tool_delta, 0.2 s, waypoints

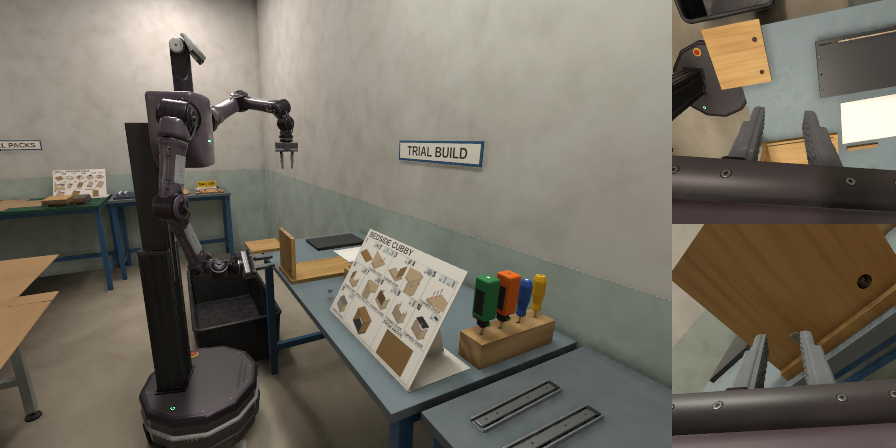R -273 495 1348, 90 0 43, 34 63 -70, 30. L -247 138 1754, 0 100 0, 99 0 16, 36. Base. Camera 556, 0 24 97, 100 0 0

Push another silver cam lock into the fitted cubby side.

R537478494505495493500 L499500500501500499500 B500499500
